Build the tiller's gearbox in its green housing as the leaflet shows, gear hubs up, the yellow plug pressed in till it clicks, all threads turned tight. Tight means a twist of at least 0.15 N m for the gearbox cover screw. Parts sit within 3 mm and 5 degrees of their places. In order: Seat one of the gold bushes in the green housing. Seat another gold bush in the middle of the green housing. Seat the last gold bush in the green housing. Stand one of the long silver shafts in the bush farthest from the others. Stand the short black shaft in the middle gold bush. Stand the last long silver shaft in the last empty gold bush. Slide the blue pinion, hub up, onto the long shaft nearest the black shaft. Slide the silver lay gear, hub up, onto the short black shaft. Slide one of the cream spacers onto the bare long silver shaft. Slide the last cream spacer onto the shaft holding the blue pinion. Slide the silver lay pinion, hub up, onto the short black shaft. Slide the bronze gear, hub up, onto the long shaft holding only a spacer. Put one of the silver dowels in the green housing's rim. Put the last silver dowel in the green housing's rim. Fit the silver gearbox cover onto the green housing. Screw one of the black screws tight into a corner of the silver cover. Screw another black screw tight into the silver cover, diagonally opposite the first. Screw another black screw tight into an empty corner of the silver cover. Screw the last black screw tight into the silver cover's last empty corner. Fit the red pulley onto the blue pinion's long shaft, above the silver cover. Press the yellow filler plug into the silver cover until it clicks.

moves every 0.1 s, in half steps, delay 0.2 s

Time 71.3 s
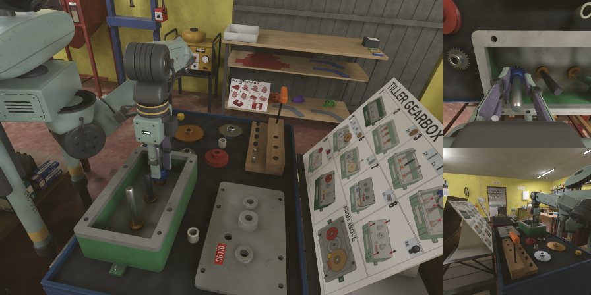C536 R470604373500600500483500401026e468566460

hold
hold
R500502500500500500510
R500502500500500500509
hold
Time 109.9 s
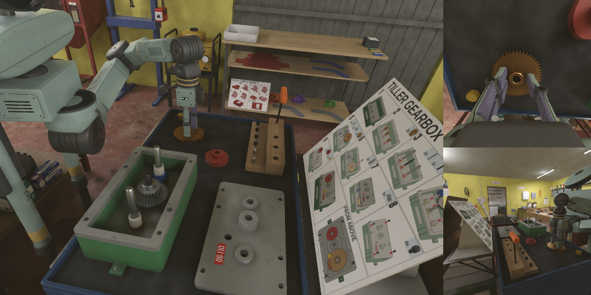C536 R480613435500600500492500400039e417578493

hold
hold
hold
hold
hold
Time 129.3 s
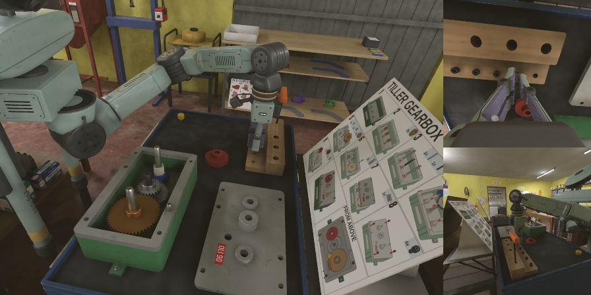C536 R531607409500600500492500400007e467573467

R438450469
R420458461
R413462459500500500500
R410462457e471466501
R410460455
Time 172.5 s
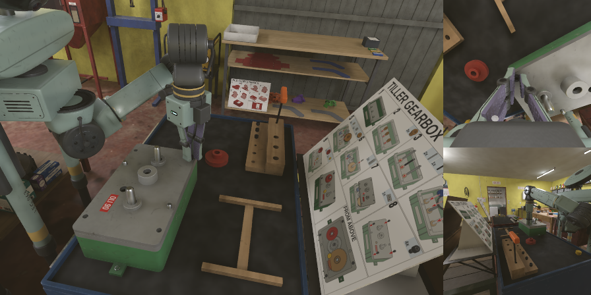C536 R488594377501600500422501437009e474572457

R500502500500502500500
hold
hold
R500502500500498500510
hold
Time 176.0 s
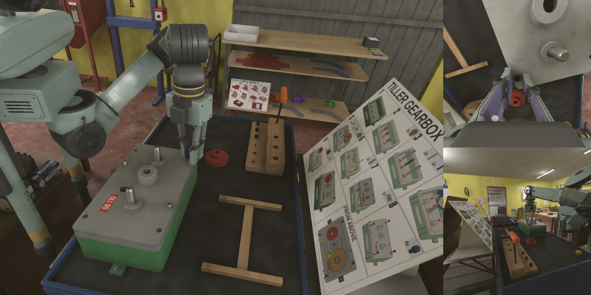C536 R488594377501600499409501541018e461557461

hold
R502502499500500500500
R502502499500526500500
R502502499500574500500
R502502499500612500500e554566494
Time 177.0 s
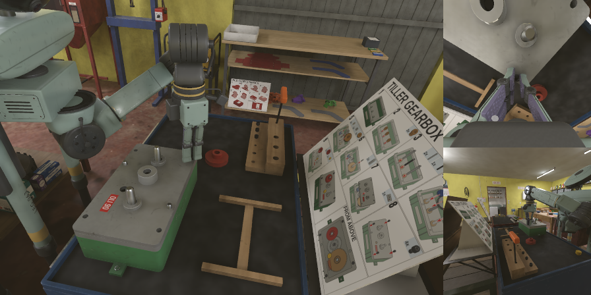C536 R488594378500600499480501598009e471570459

R501502498500624500500e501500498
R499502498500626500500e503502497
R499502498500624500500e503502497
R499502498500624500500e503502497
R499502498500626500500e501500498
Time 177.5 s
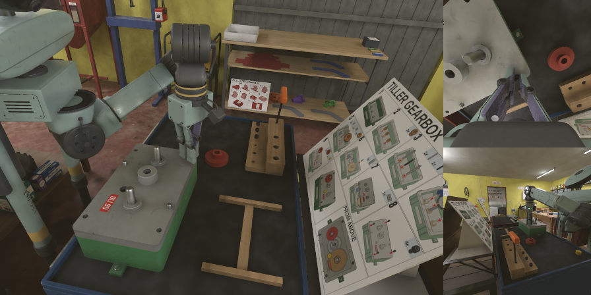C536 R488594378499600499572501569009e472569459

R499502498500624500500e499496498
R499502498500626500500e499496498
R499502498500624500500e498496499
R500502500500624500500e499498498
R500502500500624500500e500500500
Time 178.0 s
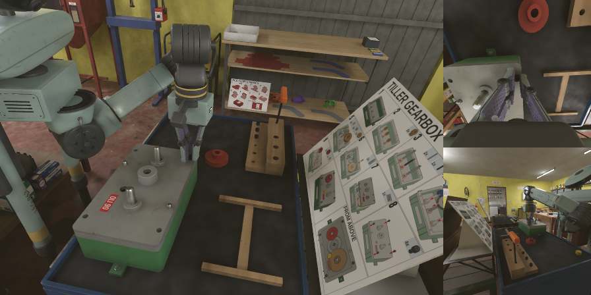C536 R488594377499600500594501465009e472569458

R500502500500626500500e502500499
R500502500500622500500e500500500
R500502500500624500500e500500500
R500502500500624500500e498500501
R500502500500626500500e497498503
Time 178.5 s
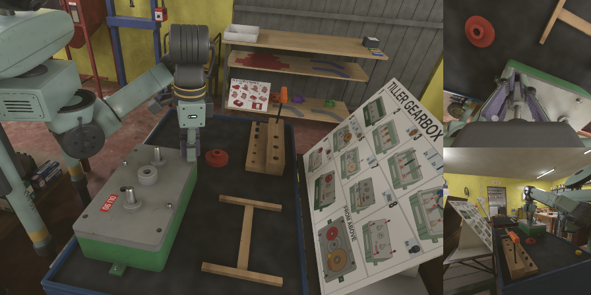C536 R488594377500600501510501401009e472569458

R500502500499626498500e512518497
R502502499499598498508
R503502497500552500500
R501502498500516500500
hold
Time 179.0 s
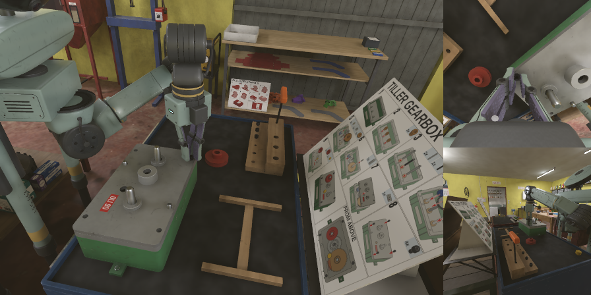C536 R488594378501600500419501441012e474572458

hold
hold
hold
R501480502
R506462507501498502500
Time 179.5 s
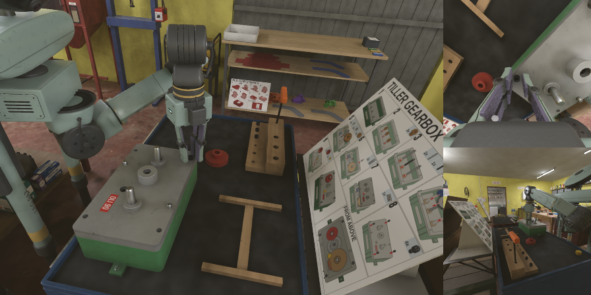C536 R488595377501600500415501447019e475573457

R524462527501486502500e482476509
R546476550501472502505e466478529
R561496569500460500500e463494541
R567516575500452500500e469510541
R567528575500452500500e469512541
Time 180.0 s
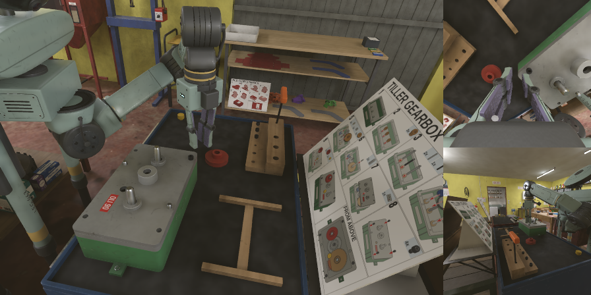C536 R494588384500600500423500436020e471569459

R569532575500452500500e456490538
R570532577501454498500e459486532
R567530575501456498500e473498524
R569530575499456498500
R569532575499454498500
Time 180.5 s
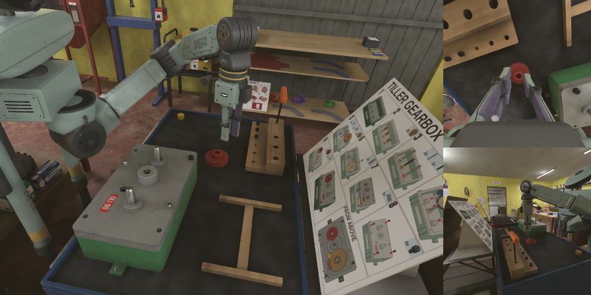C536 R514596406499600500460500408024e461569470

R569530575501454498500
R564528570502456499500
R555524560502462499500
R546522548501470498500
R533516533501480498500
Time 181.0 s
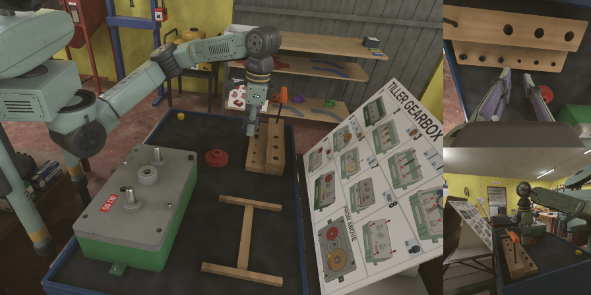C536 R530603425499600500498500400024e461572472

R520508520499488498500
R509504510
hold
R500500500502500499500
hold
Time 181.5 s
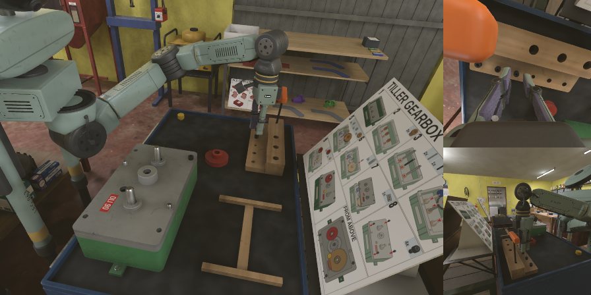C536 R535605430500600500509500400024e461574472

hold
hold
hold
R499514498
R498526501
R499530502
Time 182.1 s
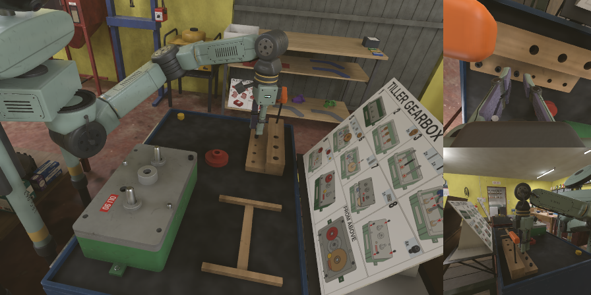C536 R535605430500600500509500400024e461573472

R501524502500500500476
R500514500
hold
hold
hold
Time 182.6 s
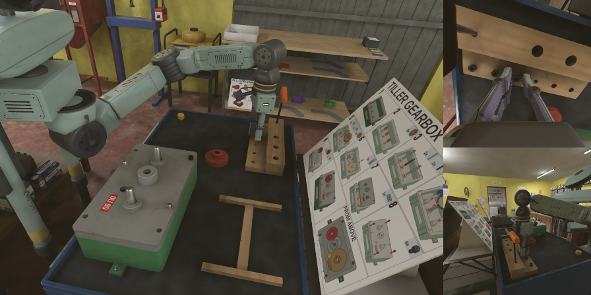C536 R535611430500600500509500400017e461576474

hold
hold
hold
R500496500
R499478498
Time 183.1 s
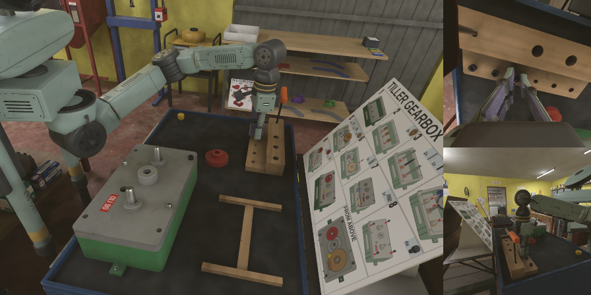C536 R535611430500600500509500400010e461576474

R497458497500498500500
R488446487500494500500
R476446473500486500500
R460454457500458500500
R445464442500430500500e473452493
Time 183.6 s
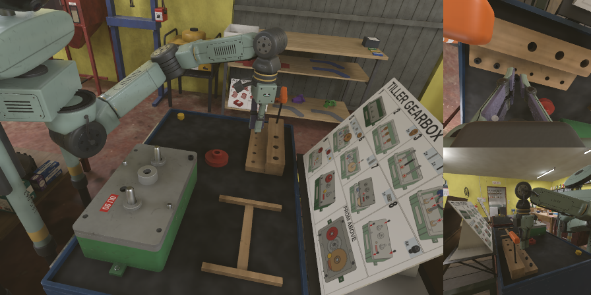C536 R533601427500600500514500401009e460571471

R434466428500418500500e466442490
R430468423498418501500e477456490
R428468422498420501500e486470487
R425468420499418502500e498482486
R425466418499418502500e510488483
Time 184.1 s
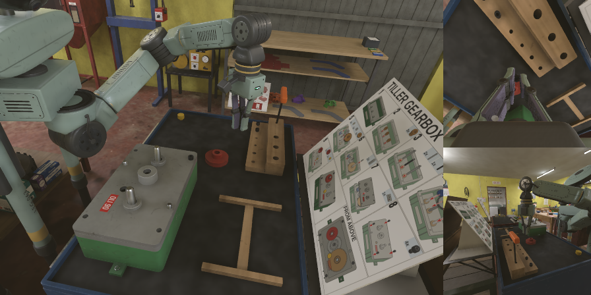C536 R518593411501600501568500426009e455561469

R427466420498418501500e515488479
R428466422498420501500e514484474
R425466418498418501500e524490467
R425466418499418502500e525486462
R427468420499418502500e530486457
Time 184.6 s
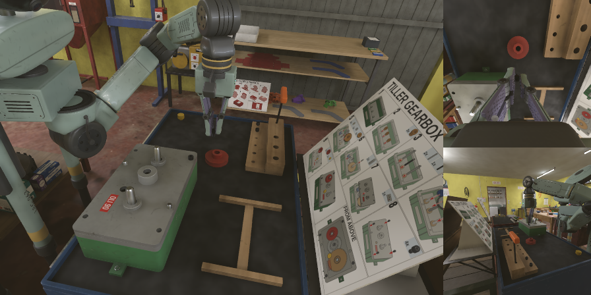C536 R499584391501600501600499491009e456556464

R428470422498418501500e529482451
R427474420498416501500e531486446
R425482420498416501500e538490438
R425492418499418502500e544498433
R425498418499418502500e546502424
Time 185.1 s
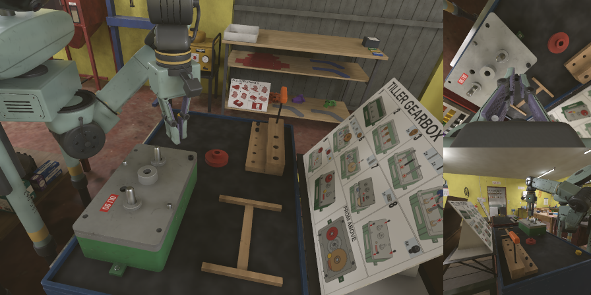C536 R480576370501600500579499561009e463552453

R424500416501414502500e546502414
R424502416500412500500e540502409
R424510416498410501500e535504406
R431528425498420501500e528506418
R437544432498432501500e521506428
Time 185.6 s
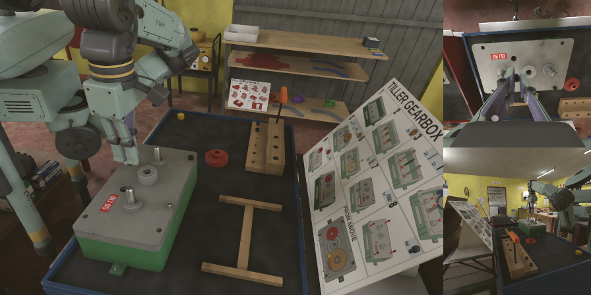C536 R460576348500600501515499599009e474551432

R448550443498446501500e514506445
R460546457498456501500e510506458
R476534471498468501500e506506474
R485524481498480501500e504504482
R491512490498490501500e502502491
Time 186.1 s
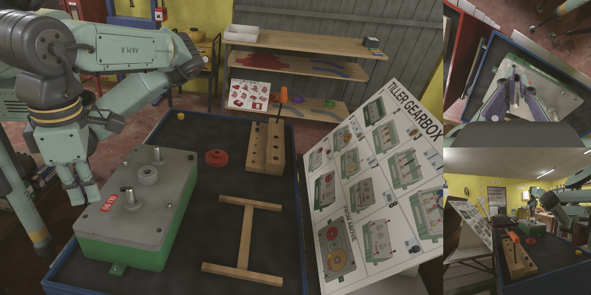C536 R445587333500600500462500592009e479552413

hold
hold
hold
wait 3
R502506499501500502500e507510496
R502512499e514520490
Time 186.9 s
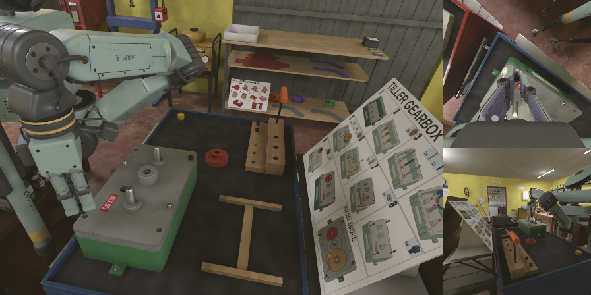C536 R444589332500600500458500591009e479552412

R502512499502500501500e517524487
R500508500e515520488
R500506500e509512494
R500506500e504506499
R500504500
